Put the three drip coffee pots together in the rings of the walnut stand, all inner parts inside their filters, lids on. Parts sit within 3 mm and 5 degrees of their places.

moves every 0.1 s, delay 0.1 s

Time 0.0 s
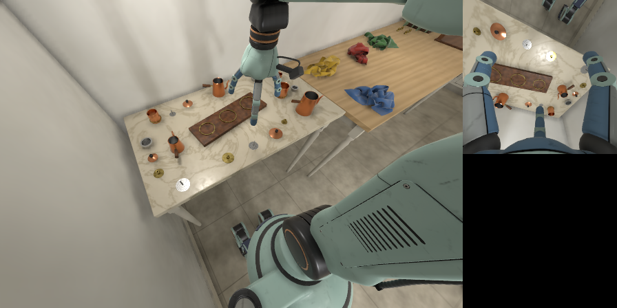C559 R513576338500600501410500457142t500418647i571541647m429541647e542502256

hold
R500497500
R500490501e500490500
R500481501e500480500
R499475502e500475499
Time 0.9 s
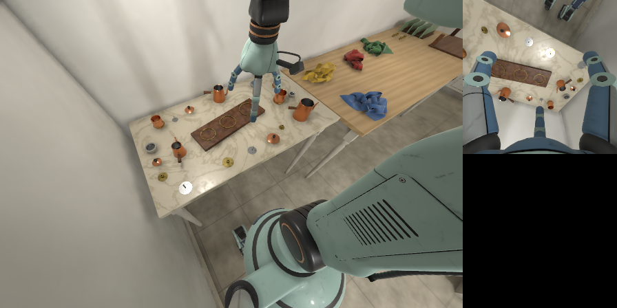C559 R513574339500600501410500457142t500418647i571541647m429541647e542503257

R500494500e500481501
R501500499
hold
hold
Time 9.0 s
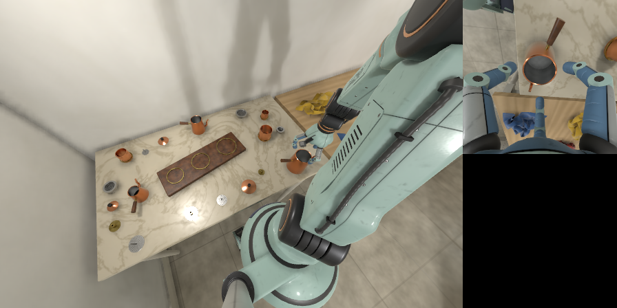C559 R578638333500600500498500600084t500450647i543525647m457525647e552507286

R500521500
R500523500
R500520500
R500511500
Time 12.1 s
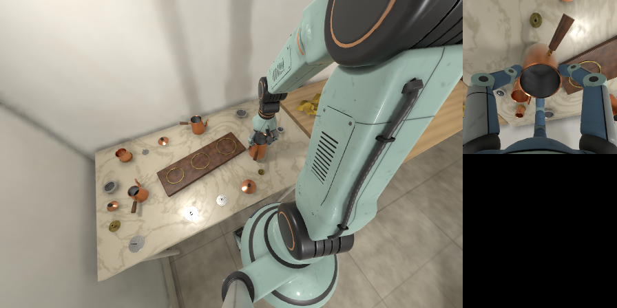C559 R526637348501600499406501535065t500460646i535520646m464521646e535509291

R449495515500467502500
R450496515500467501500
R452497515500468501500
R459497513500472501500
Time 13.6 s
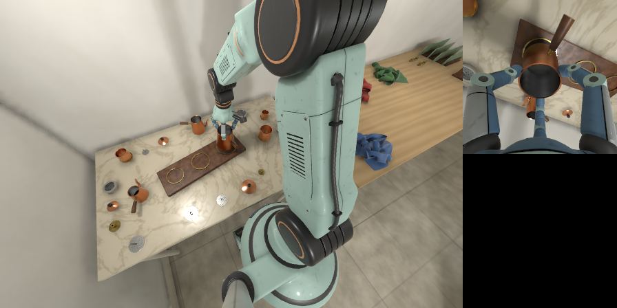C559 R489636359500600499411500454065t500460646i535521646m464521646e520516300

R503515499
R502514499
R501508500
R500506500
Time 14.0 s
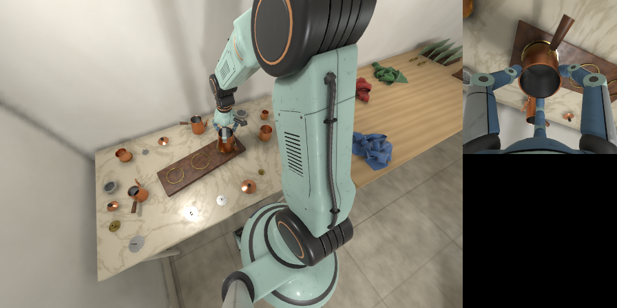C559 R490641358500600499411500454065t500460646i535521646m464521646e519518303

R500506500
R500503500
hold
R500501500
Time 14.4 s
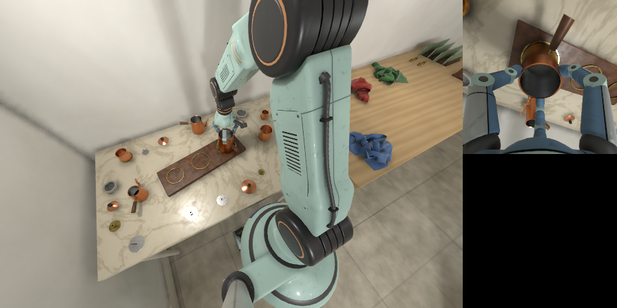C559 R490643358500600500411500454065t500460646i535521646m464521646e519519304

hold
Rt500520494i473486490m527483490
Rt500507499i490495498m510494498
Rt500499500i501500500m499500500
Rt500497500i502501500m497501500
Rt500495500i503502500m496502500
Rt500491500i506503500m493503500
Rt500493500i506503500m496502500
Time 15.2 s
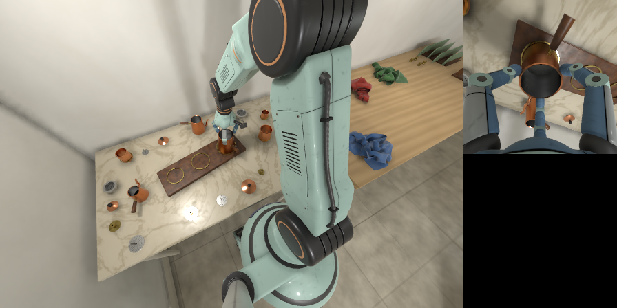C559 R490643358500600500411500454071t500458646i538522646m462523646e519519304

Rt500497500i504502500
R500499500i501500500
R500490500
R503481501
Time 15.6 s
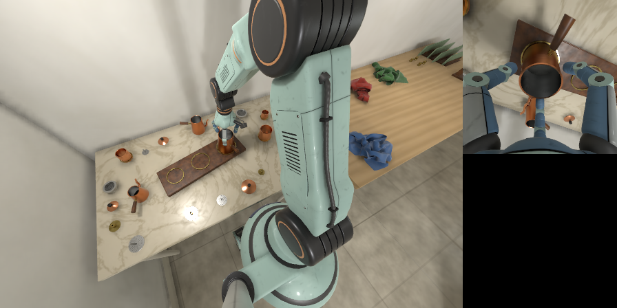C559 R490643358500600499411500454083t500451646i543525646m457525646e519519304

R515479505500501500500
R529482511500503500500
R540488516500504500500
R545494518500505500500
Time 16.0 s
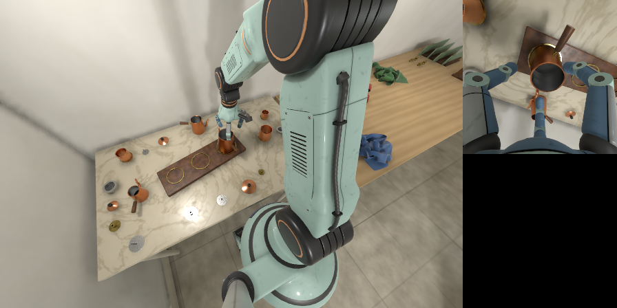C559 R496635361500600500410500456083t500451646i543525646m457525646e523515301

R547500518500505500500
R547504518500505499500
R547507518500505499500
R546510518500505499500
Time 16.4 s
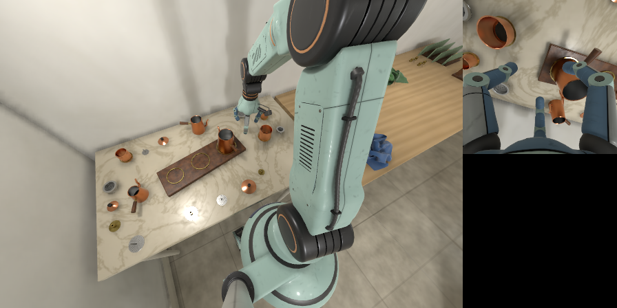C559 R516635369500600499407499462083t500451646i543525646m457525646e531516304

R543515516500505499500
R541518515501505499500
R533517513501504500500
R524516510500503500500
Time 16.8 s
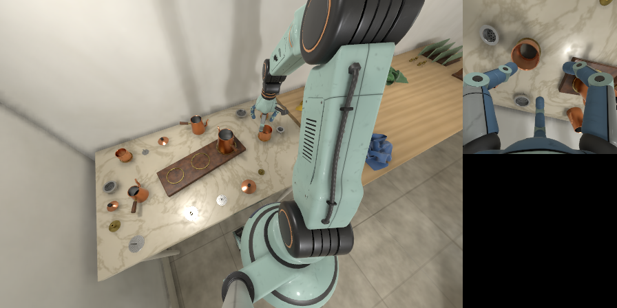C559 R534640375500600499405500469083t500451646i543525646m457525646e538520311

R512514505
R503512501
hold
R500501500
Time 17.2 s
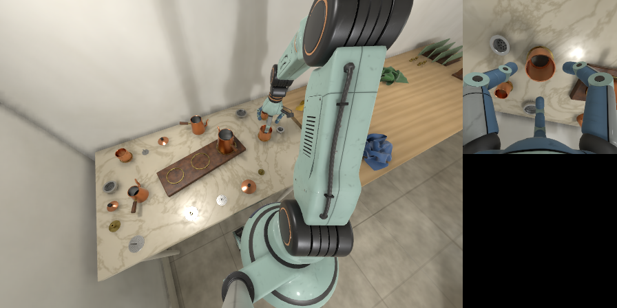C559 R542647379500600499404499472083t500451646i543525646m457525646e541524316

R500500500
hold
hold
hold
R501511498t500503500i496498500m504498500
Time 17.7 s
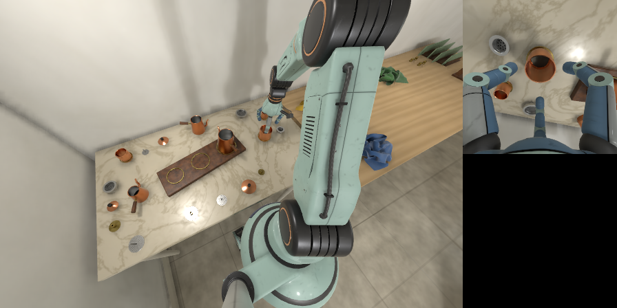C559 R542647379500600499404500472083t500451646i543525646m457525646e541524317

R501524497t500510499i487493498m513493498
R501533499t500504500i495497500m505497500
R500536500t500498501i502501501m498501501
R500531500m494503501
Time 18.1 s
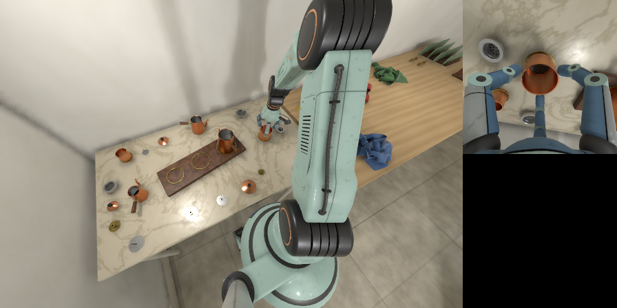C559 R543658378500600499404500472067t500457646i536521646m465521646e541528321

R500522500
R500511500t500499500
hold
hold
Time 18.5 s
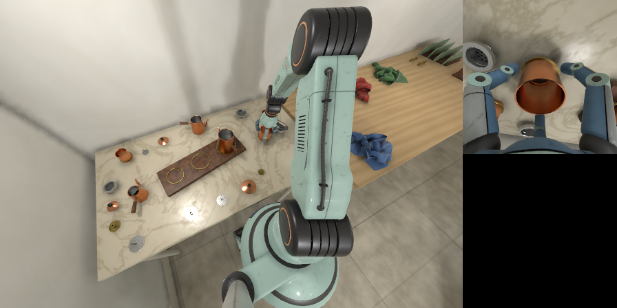C559 R543666378500600499404500472077t500453647i540523647m460523647e541534326

Rt500505500i496498500m504498500
hold
Rt500505500i495497500m504497500
Rt500505500i495497500m504497500
Rt500506500i495497500m504497500
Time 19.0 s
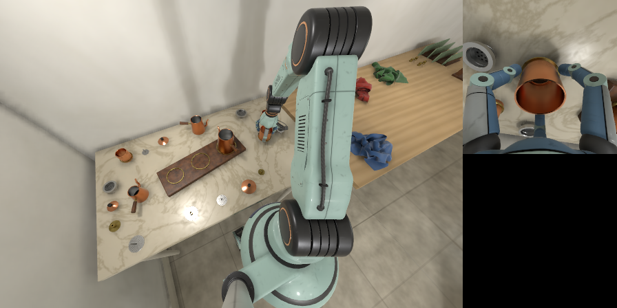C559 R543666378500600499404500472068t500458647i536521647m463521647e541534326

Rt500506500i495497500m504498500
Rt500501500i499500500m501500500
Rt500511497i485491495m514492496
Rt500523492i472483488m528484489
Rt500531487i463478480m537479481
R500498500
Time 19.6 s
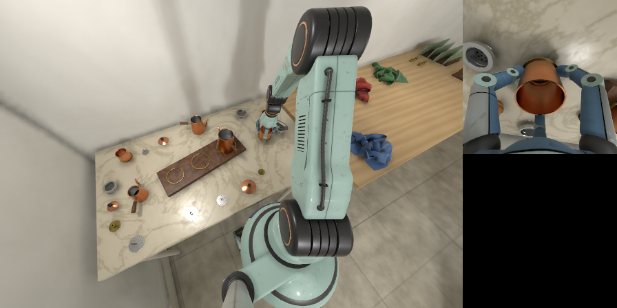C559 R543666378500600499404500472059t500463646i532519647m467519646e541534326

R497489499t500529488
R493478497
R486469494t500528489
R478463492
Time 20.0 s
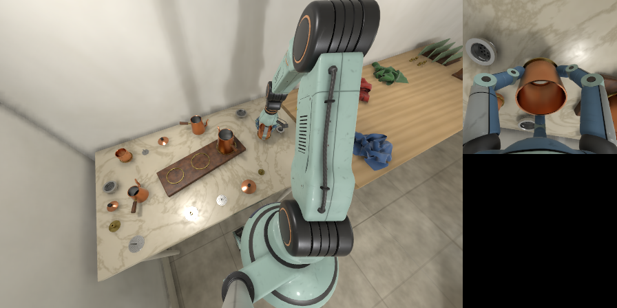C559 R541660377500600500404500472058t500464646i533519646m467519646e540531323

R472462490
R469464489
R468466488500500500500
R467468487
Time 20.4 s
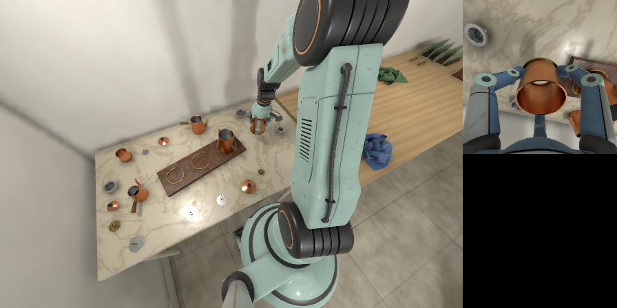C559 R528644373500600500404500472058t500464646i533519646m467519646e535521312

R465469487
R464471487
R463474486
R461477485
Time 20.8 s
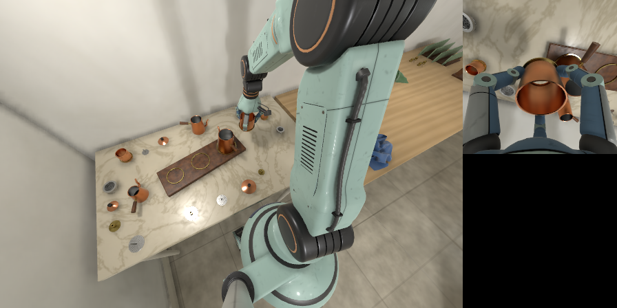C559 R515632368500600500404500472058t500464646i533519646m467519646e530514301

R460483485
R459489486
R465497488i463479480
R474504491
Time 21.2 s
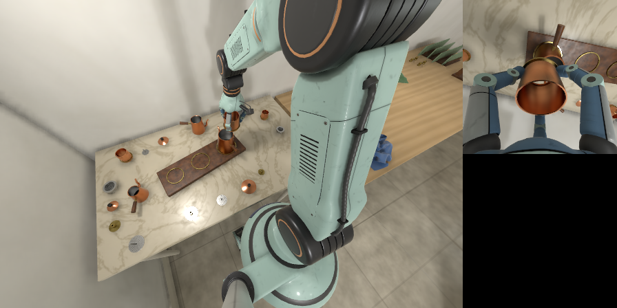C559 R497624361500600500404500472058t500464646i533519646m467519646e526512295

R487508495
R496507498
R500504500
R500502500
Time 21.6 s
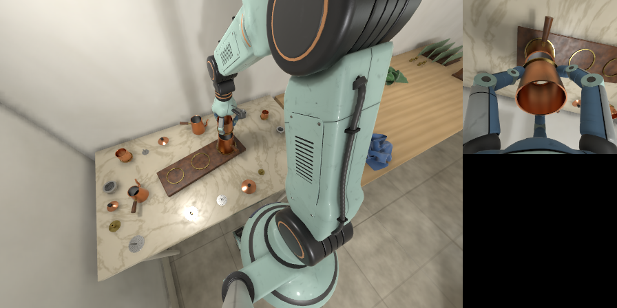C559 R490627358500600500404500472058t500464646i532519646m467519646e523513295

hold
R500500500
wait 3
R501507500
R501514500
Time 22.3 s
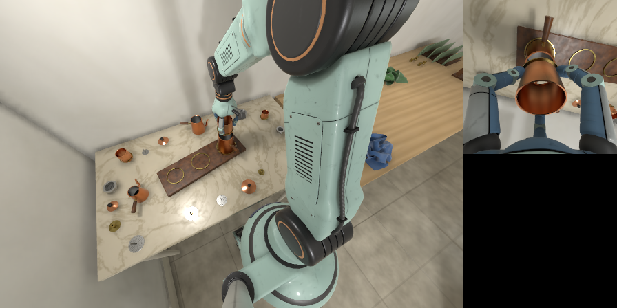C559 R490627358500600500404500472058t500464646i532519646m467519646e523513296

R500515500
R500513500
R500511500
R500510500
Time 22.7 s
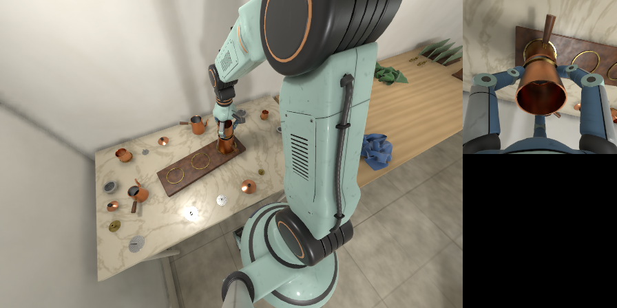C559 R490633358500600500404500472058t500464646i532519646m467519646e521515299

R500509500
R500508500
R500509500i463480480
R500510500
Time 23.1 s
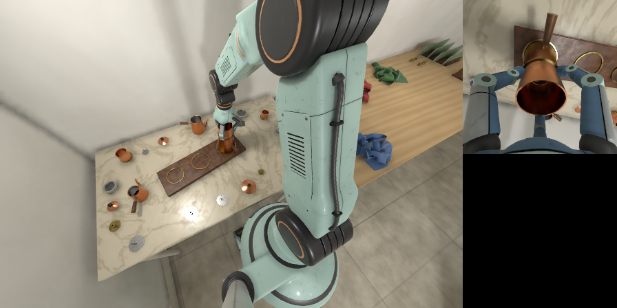C559 R490637358500600500404500472058t500464646i532519646m467519646e520516301

R500508500
R500506500
R500503500
R500500500i465479481
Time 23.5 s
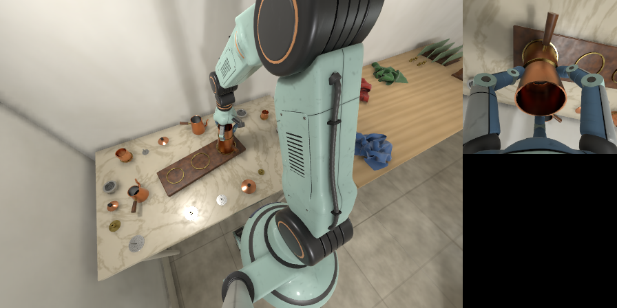C559 R490638359499600500404500472058t500464646i532519646m467519646e520517302

hold
R500500500
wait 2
Rt500515496i480489494m520489494
Rt500501500i499500500m500500501
Rt500498500i502501500m498501500
Rt500496500i503502500m497502500
R500501500t500492500i506503500m495503500
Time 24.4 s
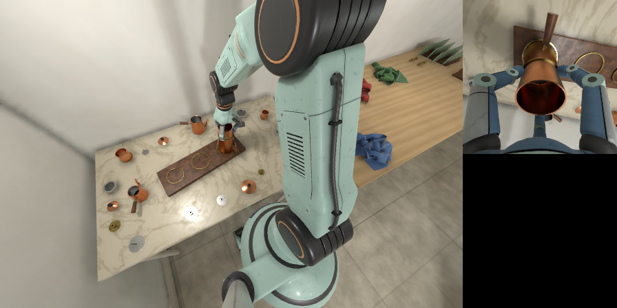C559 R490638358500600500404500472062t500462646i534520647m465520647e520516301

Ri506503500m495503500
Ri504502500m497502500
hold
R500494500
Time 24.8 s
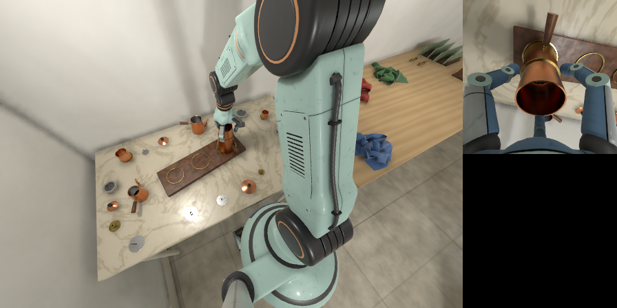C559 R490638358500600500404500472074t500455646i539523647m460523647e520517301

R500484500
R500474500
R500465500
R495466504500506499500
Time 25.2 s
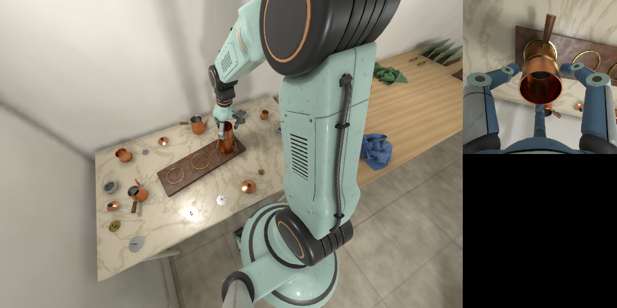C559 R490633358500600500404500472076t500454646i540523646m460523647e522514298

R486473511500516499500
R478482518499524500500
R474489522500529500500
R472495524500531500500
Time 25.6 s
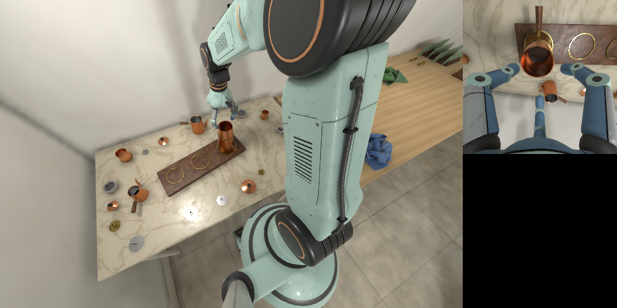C559 R484619363500600500400500493076t500454646i540523646m460523647e521514297

R471499524500532500500
R471503524500533500500
R471507523501532500500
R472511522501532500500
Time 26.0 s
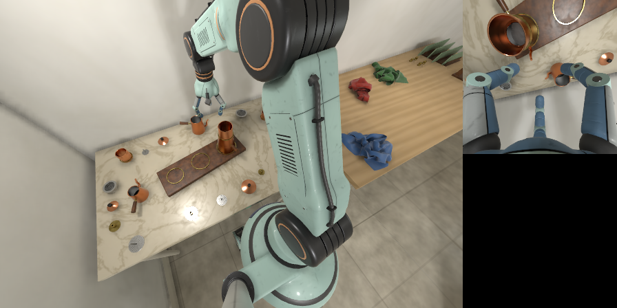C559 R473618372501600499407501536076t500454646i540523646m460523647e514521305

R473514522501533500500
R475518521501533500500
R477522519501532501500
R479524517500532501500
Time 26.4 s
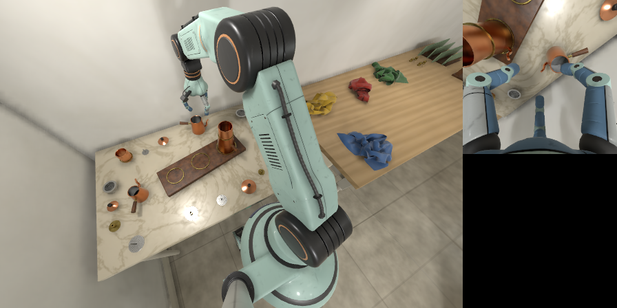C559 R460624383501600499440501580076t500454646i540523646m460523647e505533315

R480527516500533500500
R483529514501531500500
R486527511501527500500
R491521507501519500500
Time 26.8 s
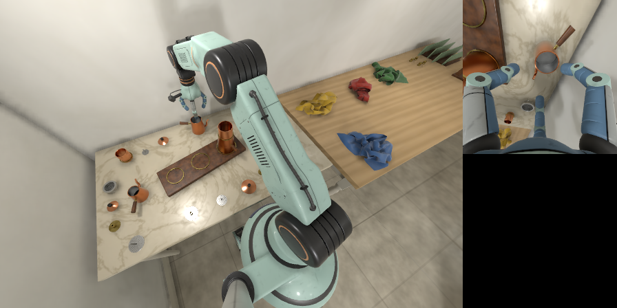C559 R451636389501600499484501599076t500454646i540523646m460523647e498547322

R497515503501509500500
R500510501
hold
hold
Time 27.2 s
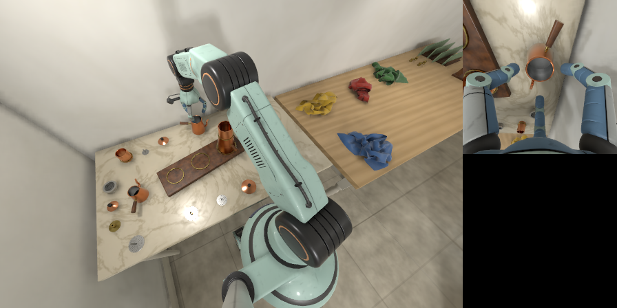C559 R449643391501600500502500600076t500454646i540523646m460523647e496552324

hold
R499510499t500502500i497498500m503498500
R499521499t500507500i491494499m509495499
R499523500t500503500i496497500m504498500
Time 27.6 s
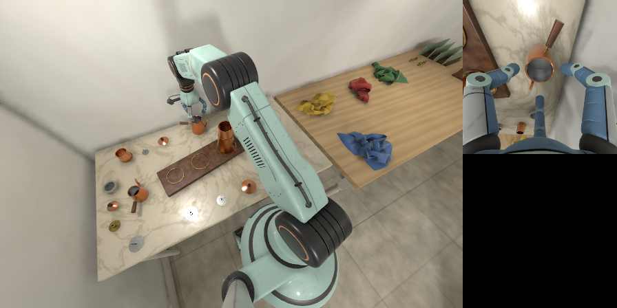C559 R448645391501600500502500600075t500455646i539523647m460523647e496553325

R499519500t500499500i502501500m498501500
R500510500
Rm497502500
R500500500
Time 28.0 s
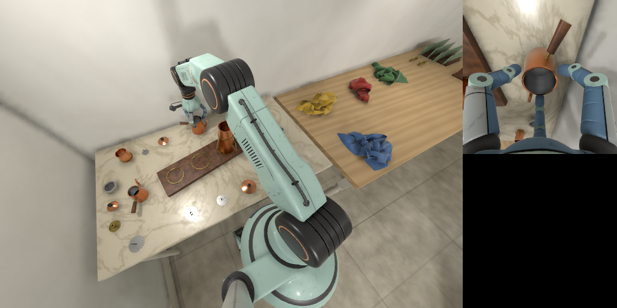C559 R448653391501600500502500600070t500457646i537521646m463521646e495556326

hold
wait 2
Rt500505500i496498500m504498500
hold
Rt500505500i496498500m504498500
